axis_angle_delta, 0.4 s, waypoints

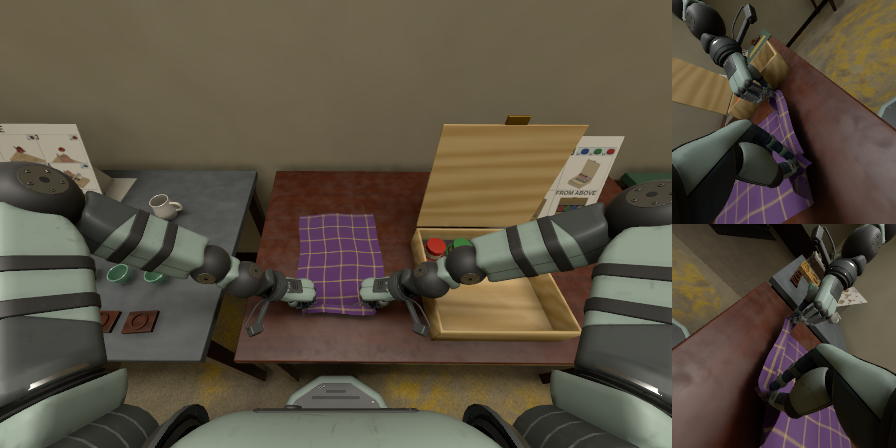R 347 -86 867, 1 0 -100, 24 97 1, 0, tips 11 25 104, 15 35 103, 5 38 53, -8 37 47. L 344 77 867, 0 -1 -100, -22 97 -1, 0, tips 14 -35 103, 14 -45 104, 5 -38 53, -8 -36 47. Base. Head 0 53. Camera 129 0 1492, 60 0 -80, 0 -100 0

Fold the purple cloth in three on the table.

right position: 6.1 0.0 6.2; rotation: 0.00 -0.26 -0.97 5.3; thumb: 0.3 1.7 -0.5; index: 0.2 -1.2 -0.7; middle: 0.0 0.0 0.0; ring: 0.0 -0.1 0.0
left position: 6.1 0.0 6.1; rotation: -0.02 -0.25 0.97 5.3; thumb: 0.0 -1.1 -0.4; index: 0.2 1.2 -0.5; middle: 0.0 0.0 0.0; ring: 0.0 0.1 0.1
base: 0.0 0.0 0.0
head: 0.1 -0.1
